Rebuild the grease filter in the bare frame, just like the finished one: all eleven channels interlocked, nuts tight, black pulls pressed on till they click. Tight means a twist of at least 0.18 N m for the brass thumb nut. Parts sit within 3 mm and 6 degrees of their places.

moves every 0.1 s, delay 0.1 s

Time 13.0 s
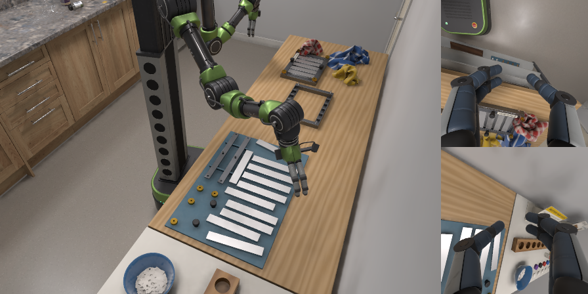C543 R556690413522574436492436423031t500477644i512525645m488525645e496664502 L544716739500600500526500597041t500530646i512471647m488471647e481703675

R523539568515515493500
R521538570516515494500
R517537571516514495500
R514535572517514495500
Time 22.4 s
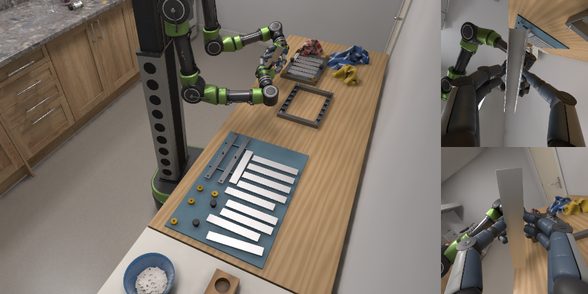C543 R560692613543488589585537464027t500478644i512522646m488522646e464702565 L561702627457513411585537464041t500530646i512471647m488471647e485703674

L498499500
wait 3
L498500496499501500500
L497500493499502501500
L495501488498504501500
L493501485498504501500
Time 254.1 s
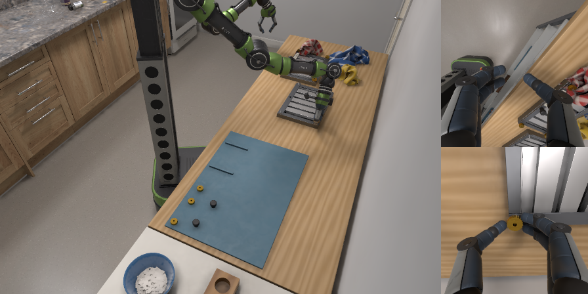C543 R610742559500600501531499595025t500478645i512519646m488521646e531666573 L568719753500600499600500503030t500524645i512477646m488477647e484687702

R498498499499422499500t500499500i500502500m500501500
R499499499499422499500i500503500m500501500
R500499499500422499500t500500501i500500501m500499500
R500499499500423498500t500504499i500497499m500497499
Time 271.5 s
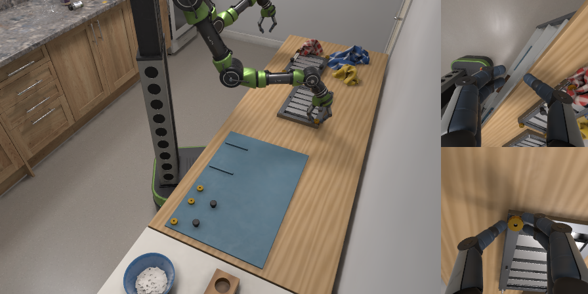C543 R610742559500600500403500523024t500479645i512520646m488520647e507683568 L567719753500600499600500503030t500524645i512477646m488477647e484687702

R498500499500529501500t500501500m500499500
R498500499500550501500t500505499i500497500m500497499
R499500499500566500500t500510496i500494498m500493497
R499499499499574500500i500493498
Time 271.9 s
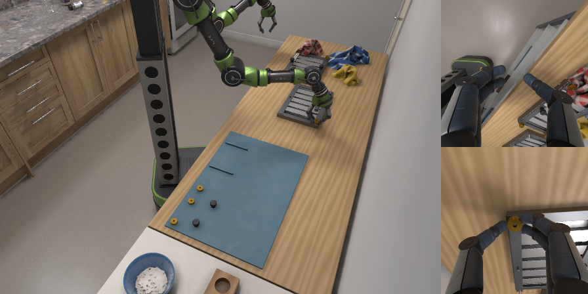C543 R610742559499600501414498551020t500480645i512517646m488518646e508683569 L567719753500600499600500504030t500524645i512477646m488477647e484687702

R499498499498577499500t500510497m500493498
R498498499498578500500m500492498
R498498499498578500500
R498498499498578500500
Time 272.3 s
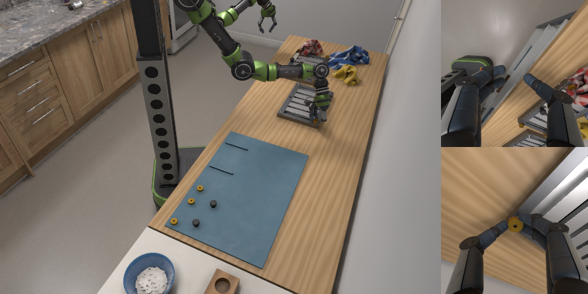C543 R610742559500600502478498598017t500482645i512516645m488518646e518677572 L567719753500600499600500503030t500524645i512477646m488477647e484687702

R499498499498578501500t500508497m500493498
R498498499499572501500t500505499i500498500m500495499
R498497499499552502500t500501500i500499500m500499500
R498497498499523501500t500499500i500501500m500501500
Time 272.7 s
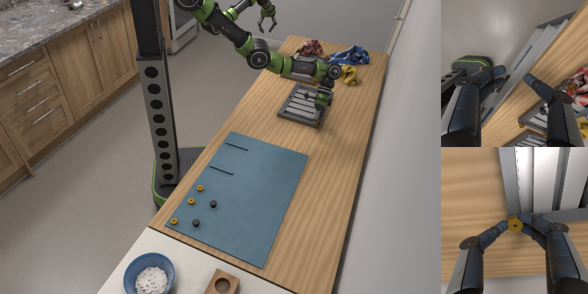C543 R610742559501600501555499584018t500482645i512516646m488517646e534663572 L567719753500600499600500503030t500524645i512477646m488477647e484687702

R498498499500486501500t500498500i500502500m500503500
R498498499500456500500t500497500i500503500m500504500
R498498499501436500500t500497500i500503500m500504500
R498498499500427500500
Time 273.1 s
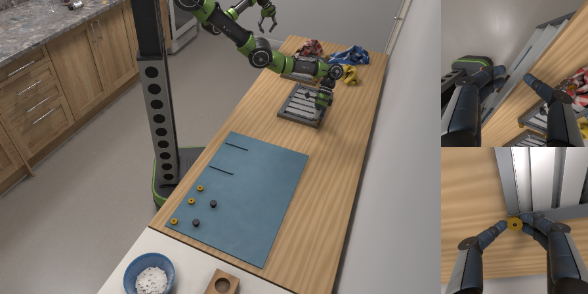C543 R610742559500600501544499590024t500479645i512519646m488520646e535662572 L568719753500600499600500503030t500524645i512477646m488477647e484687702

R498499499499424500500t500498500i500502500
R499499499499422500500i500502500m500501500
R499499499499422499500i500502500m500501500
R500499498499422499500t500501500i500501500
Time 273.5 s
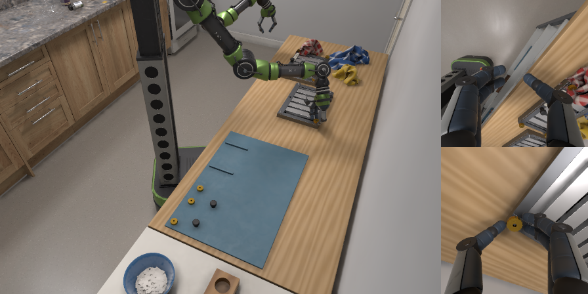C543 R610742559498600501465498594028t500476645i512521646m488523646e520675573 L567719753500600499600500504030t500524645i512477646m488477647e484687702

R500499499500424498500t500504499i500498500m500497500
R500498499500429498500t500504500m500496500
R501498499500448497500t500504500i500496500m500496500
R501498499500472497500t500501500i500500501m500499500
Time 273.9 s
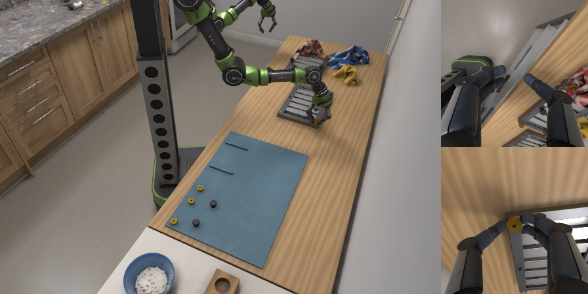C543 R610742559498600500409498541025t500478645i512520646m488520646e509682570 L567719753500600499600500503030t500524645i512477646m488477647e484687702

R500499499500507498500t500504498i500498499m500498499
R499500500500537499500t500507497i500496498m500496498
R498500500500559500500t500511497i500492498m500492498
R498499499500571500500t500510497
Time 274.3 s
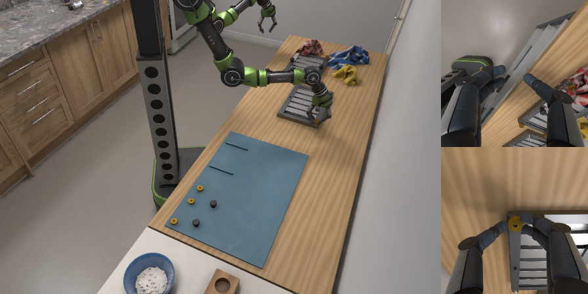C543 R610742559499600500411499546020t500481644i512517645m488518645e508683569 L567719753500600499600500504030t500524645i512477646m488477647e484687702

R498499498499576500500i500495499m500495499
R498499498499578500500
R498499499498579500500
R498499499498579500500
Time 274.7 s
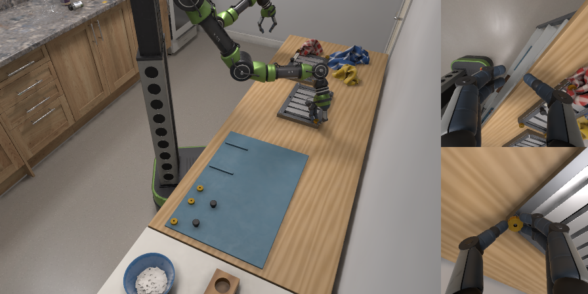C543 R610742559499600502470498595018t500481645i512516646m488517646e517677572 L567719753500600499600500503030t500524645i512477646m488477647e484687702

R498499499498579501500
R498499499498577501500t500508498i500496499
R497498499499560501500t500503499i500498500m500498500
R497498499499537501500t500499500i500501500m500501500
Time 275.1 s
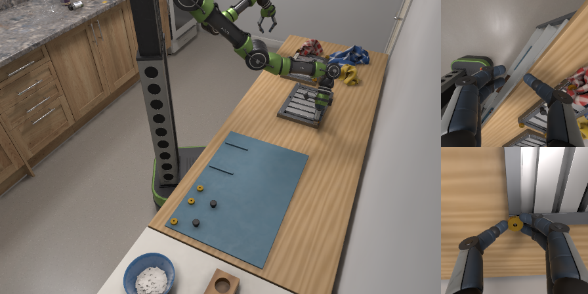C543 R610742559501600501549499587018t500481645i512516646m488517646e533664572 L567719753500600499600500503030t500524645i512477646m488477647e484687702

R497498499499504501500t500498500i500502500m500502500
R498498499500476501500t500497500i500503500m500503500
R497499499500456501500i500503500m500503500
R498498499500447500500t500501500i500499500m500499500
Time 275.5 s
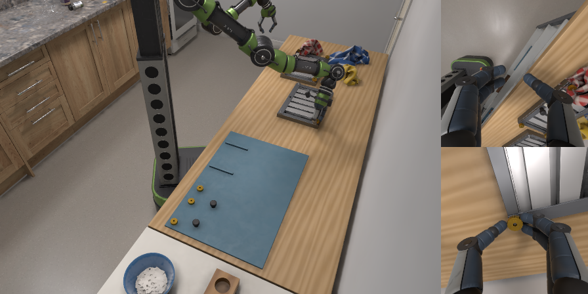C543 R610742559500600500554500584024t500478645i512519646m488519646e537660572 L568719753500600499600500503030t500524645i512477646m488477647e484687702

R498498499500443500500i500499500m500499500
R499499499499444500500t500501501i500499501m500499501
R499499498499457500500t500501500m500500501
Rt500504499i500497499m500497499
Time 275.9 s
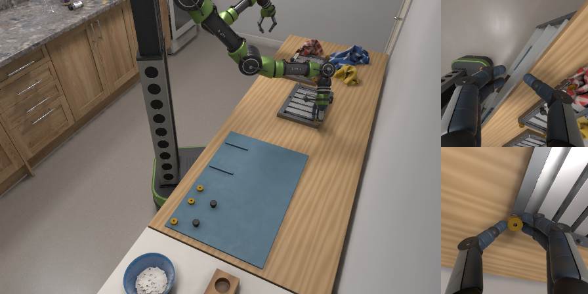C543 R610742559499600501498499600023t500479645i512519646m488519646e526671573 L567719753500600499600500504030t500524645i512477646m488477647e484687702

R498499499500502499500t500501500i500499500m500499500
R498500499500527499500t500504499i500497499m500496499
R498499500500544500500t500507498i500494498m500493498
R498499499500553500500t500509496i500492497m500491497
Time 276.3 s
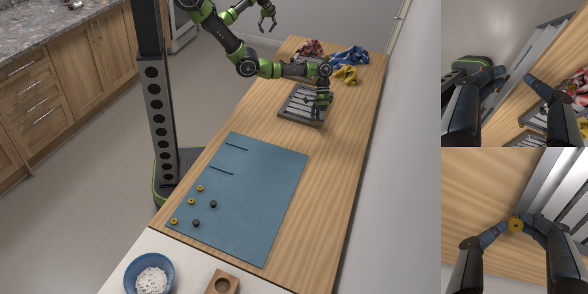C543 R610742559500600500500500600020t500481645i512517646m488519647e523673573 L567719753500600499600500503030t500524645i512477646m488477647e484687702

R498499499500556500500t500508497i500494498
R498498499499556501500t500507498i500496499m500494498
R498498499499544501500t500502500i500498500m500498500
Rt500499500i500501500m500501500
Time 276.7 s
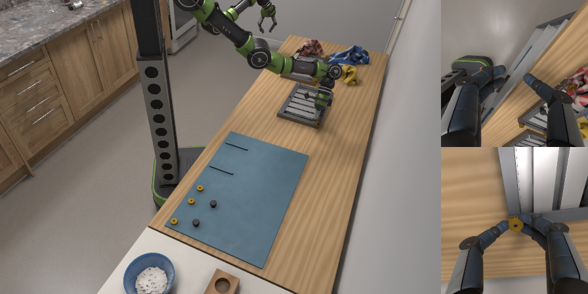C543 R610742559500600500555499584017t500482644i512516645m488517646e534663572 L567719753500600499600500503030t500524645i512477646m488477647e484687702

R498498499500496500500t500498500i500502500m500503500
R499498499501465500500t500497500i500503500m500504500
R499499499501441500500t500497500i500503500m500504500
R498498499500428500500t500497500i500503500
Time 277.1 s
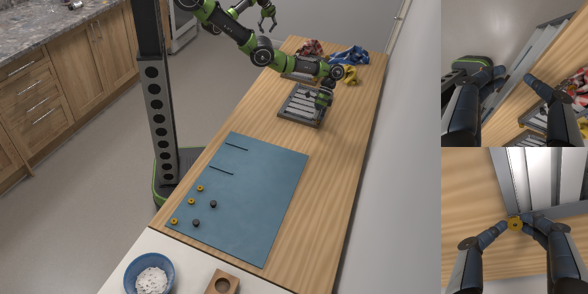C543 R610742559500600501550499586023t500479645i512519646m488520646e537660572 L568719753500600499600500503030t500524645i512477646m488477647e484687702

R498498498499422500500i500502500
R498498498499420499500t500499501i500501501
R499499499499419499500t500501500m500499500
R499499499499419498500t500505499i500497499m500496499
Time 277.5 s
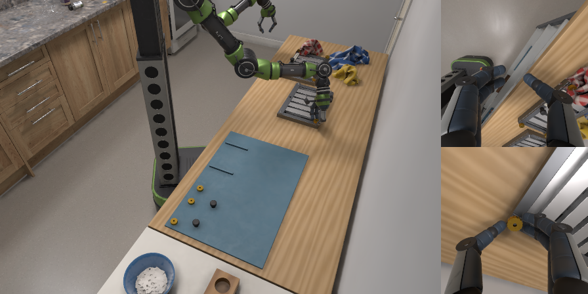C543 R610742559498600502471498596027t500477645i512521646m488522646e522674573 L567719753500600499600500504030t500524645i512477646m488477647e484687702

R500499498499434498500t500501500i500499500m500499500
R500498498499457497500t500505499i500496499m500497499
Rt500507498i500494499m500495499
R500499499t500499501i500501501m500501501
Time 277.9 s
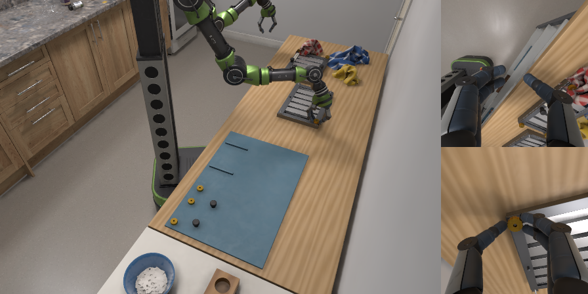C543 R610742559499600500418499558021t500480644i512518646m488520646e510682571 L567719753500600499600500503030t500524645i512477646m488477647e484687702

Rt500497501i500503501
Rt500496502i500504501
hold
Rt500499500
Rt500502500i500499500m500499500
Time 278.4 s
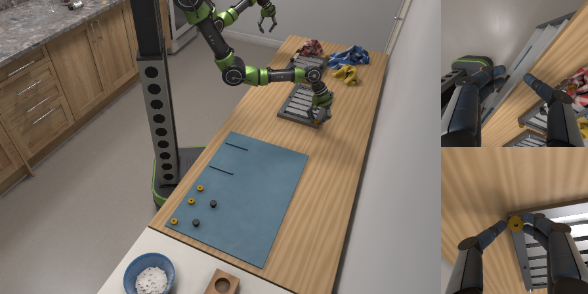C543 R610742559500600500416500555026t500478646i512520647m488521647e509682570 L567719753500600499600500503030t500524645i512477646m488477647e484687702

R499500500t500506500i500495500m500495500
Rt500506500
Rt500506500i500495500m500499500
R499500499t500501500i500498500
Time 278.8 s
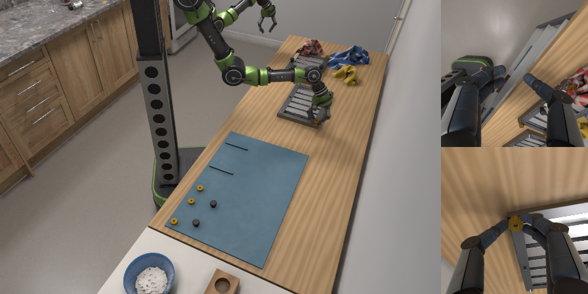C543 R610742559500600500416500555019t500482646i512517647m488519647e509682570 L567719753500600499600500503030t500524645i512477646m488477647e484687702

Rt500512495i500492497m500490497
Rt500520491i500485494m500483494
Rt500520491m500483494
hold
R498499500500505500500t500520491i500485494m500483494
R498499500500514500500t500522489i500483493m500481492
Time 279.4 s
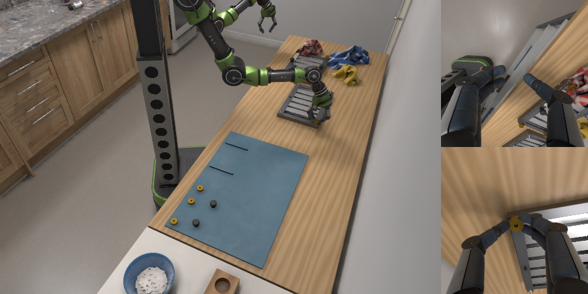C543 R610742559500600500416500555015t500484645i512516646m488518647e509682570 L568719753500600499600500503030t500524645i512477646m488477647e484687702

R498499499500521500500t500524488i500481492m500479492
R498499499500526500500t500522489i500484493m500482493
R498499499500528500500t500524488i500482492m500480492
R498499500500529500500t500525487i500481492m500479491
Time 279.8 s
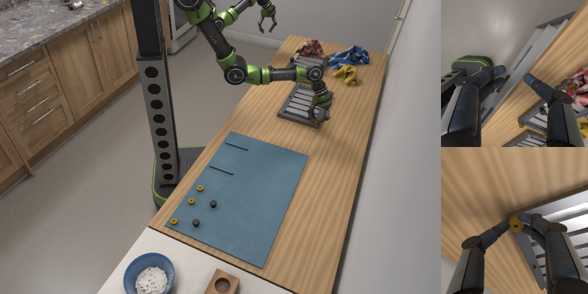C543 R610742559500600500430500571015t500484645i512515646m488517647e511681571 L568719753500600499600500503030t500524645i512477646m488477647e484687702

R499499500500523500500
R499499500500515500500
hold
hold
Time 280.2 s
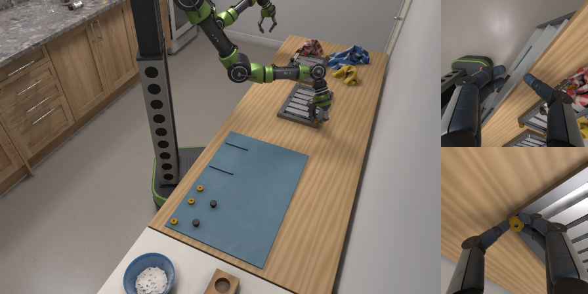C543 R610742559500600500448500585014t500485645i512515646m488517646e514679572 L568719753500600499600500503030t500524645i512477646m488477647e484687702

hold
hold
R499499500499512500500
R498499500499523500500
R498499500500532500500
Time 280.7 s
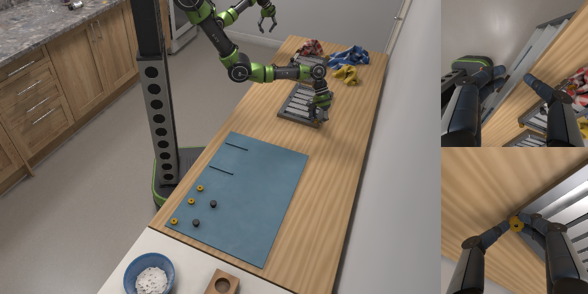C543 R610742559500600500450500587014t500485645i512515646m488517646e515679572 L567719753500600499600500503030t500524645i512477646m488477647e484687702

R498499499500534500500
R498499499500526500500
hold
R499498500
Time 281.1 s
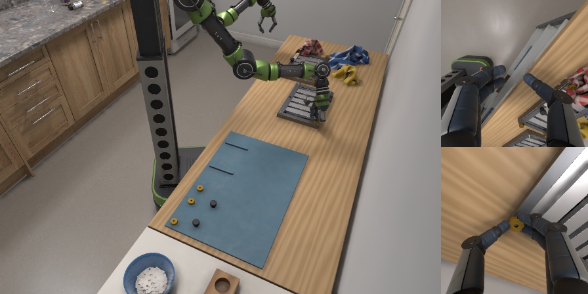C543 R610742558500600500482500598014t500485645i512515646m488518646e521675573 L567719753500600499600500503030t500524645i512477646m488477647e484687702

hold
R500499500500502500500
hold
hold
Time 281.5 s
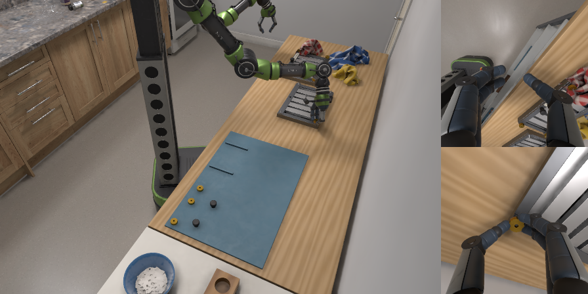C543 R610742559499600500485500599014t500485645i512514646m488518646e521674573 L567719753500600499600500503030t500524645i512477646m488477647e484687702

hold
Rt500519491i500486494m500483493
Rt500507497i500495498m500494498
Rt500499500i500501500m500501500
Rt500498500i500502500m500502500
Rt500497500i500503500m500503500
Rt500497500i500504500m500504500
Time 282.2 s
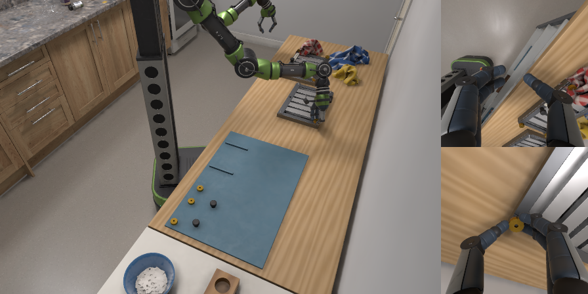C543 R610742559499600500486500599019t500482645i512516646m488520647e522674573 L567719753500600499600500503030t500524645i512477646m488477647e484687702

Rt500493500i500508500m500505500
Ri500508500m500503500
Rt500496500m500501500
R498499499i500502500
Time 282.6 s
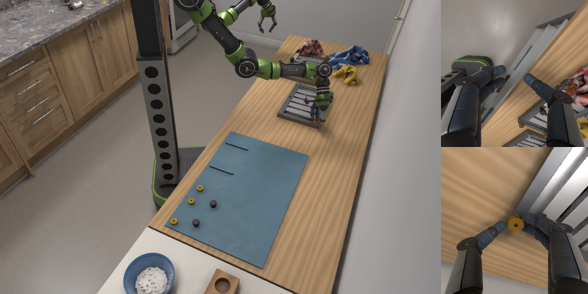C543 R610742559500600500486500599030t500476645i512523646m488524647e522674573 L568719753500600499600500504030t500524645i512477646m488477647e484687702

Ri500499500
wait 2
R499498500
R499497500
R499492500
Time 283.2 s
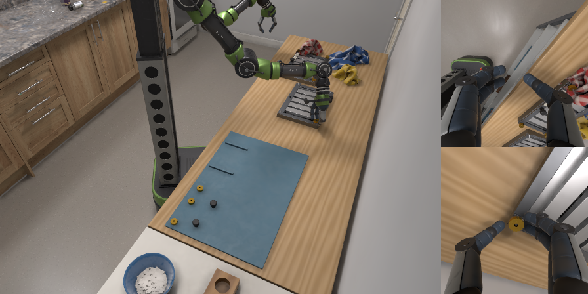C543 R610742559500600500487500599032t500475645i512524646m488524647e522674573 L567719753500600499600500503030t500524645i512477646m488477647e484687702

R497487499t500499500
R493480495500501500500
R486476490500502500500
R474474481500503500500
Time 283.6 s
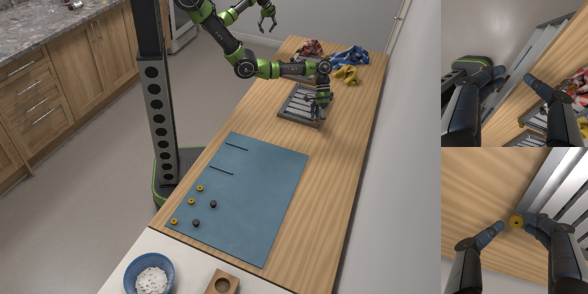C543 R609738558500600500487500599033t500474645i512524646m488524647e521675573 L568719753500600499600500503030t500524645i512477646m488477647e484687702

R461475472500504500500
R448480463500506500500
R440484457500507500500
R435488453500507500500
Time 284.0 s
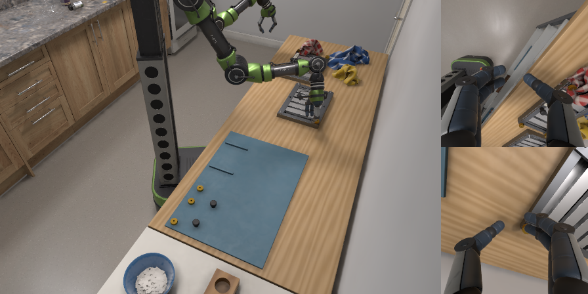C543 R598731550500600500492500600033t500474645i512524646m488524647e512681570 L567719753500600499600500503030t500524645i512477646m488477647e484687702

R432492452500507501500
R432495452500507501500
R431497452500508501500
R432498451500508501500
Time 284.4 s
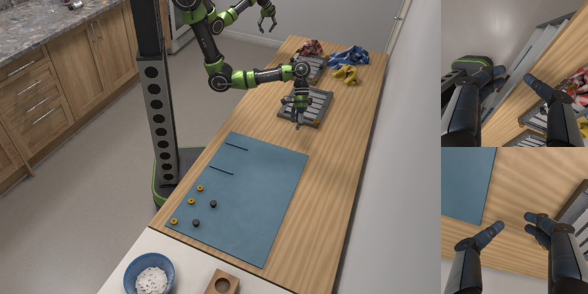C543 R577728535500600500499500600033t500474645i512524646m488524647e495688567 L567719753500600499600500503030t500524645i512477646m488477647e484687702

R432499451499508501500
R432499451499508500500
R432499452499508500500
R432499452499508500500
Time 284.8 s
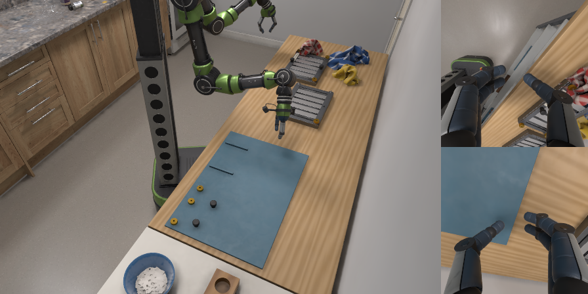C543 R557728520500600500508500600033t500474645i512524646m488524647e481691566 L567719753500600499600500503030t500524645i512477646m488477647e484686702

R432500452500507501500
R432500452499507501500
R432500452499507501500
R431500452499508501500
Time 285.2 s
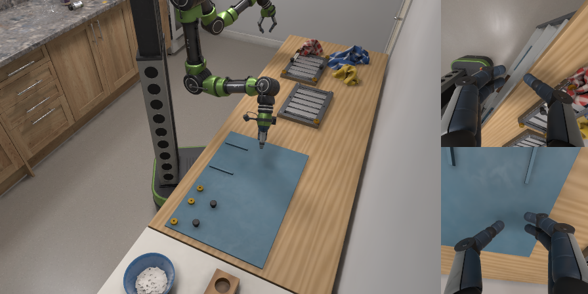C543 R533728503500600501517499599033t500474645i512524646m488524647e468693569 L567719753500600499600500503030t500524645i512477646m488477647e484686702

R431499451499508500500
R432500451499508500500
R432500451499508500500
R432501452500508501500
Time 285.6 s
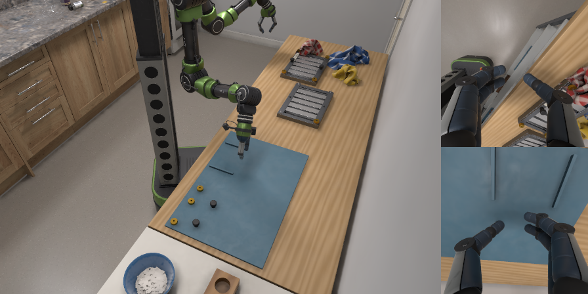C543 R515728490500600500524499597033t500474645i512524646m488524647e466693571 L567719753500600499600500503030t500524645i512477646m488477647e484686702

R432503452500508501500
R432505451499507501500
R433508451499507501500
R437511454499507501500
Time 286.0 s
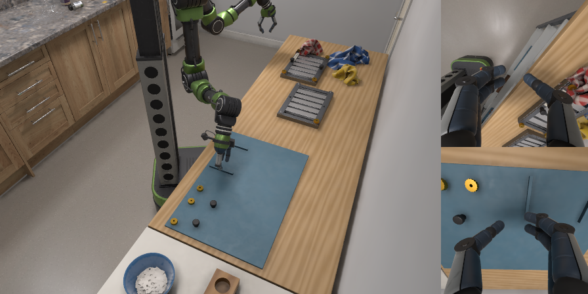C543 R494729475500600501532499595033t500474645i512524646m488524647e467693569 L567719753500600499600500503030t500524645i512477646m488477647e484686702

R443515459499507500500
R454518467499505500500
R467519476499504500500
R480517486
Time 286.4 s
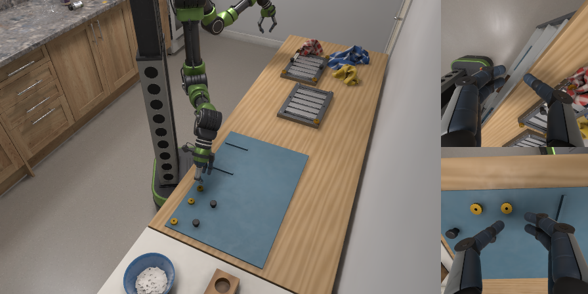C543 R478733462500600500538499593033t500474645i512524646m488524647e467692562 L567719753500600499600500503030t500524645i512477646m488477647e484686702

R490513493
R496508498
hold
hold
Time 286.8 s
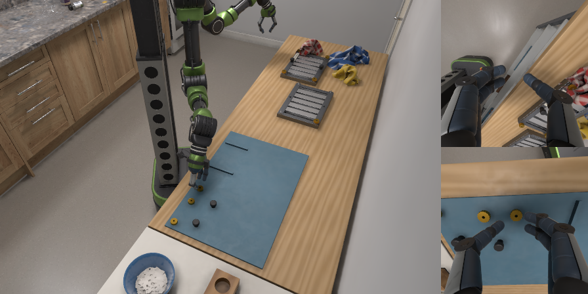C543 R474738460500600500539500592033t500474645i512524646m488524647e467692561 L567719753500600500600500503030t500524645i512477646m488477647e484686702

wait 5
R500500500
hold
hold
R499503500
R500506501
R500512501
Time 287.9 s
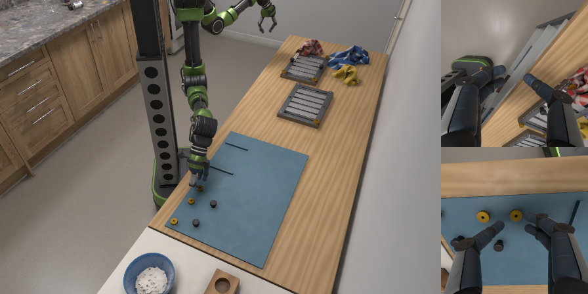C543 R474738460500600500539500592033t500474645i512524646m488524647e467692561 L567719753500600500600500503030t500524645i512477646m488477647e484686702

R500517501
R500519501
R500519501
R500516501
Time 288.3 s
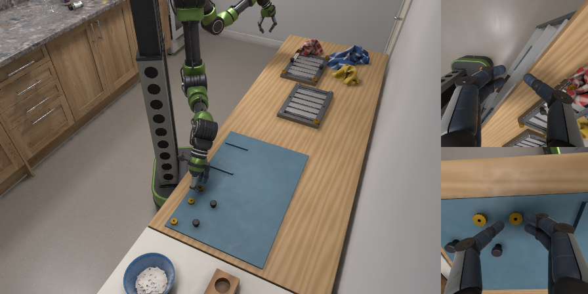C543 R475743460500600500539500592033t500474645i512524646m488524647e467692561 L567719753500600500600500503030t500524645i512477646m488477647e484686702

R499512501
hold
hold
R499501500
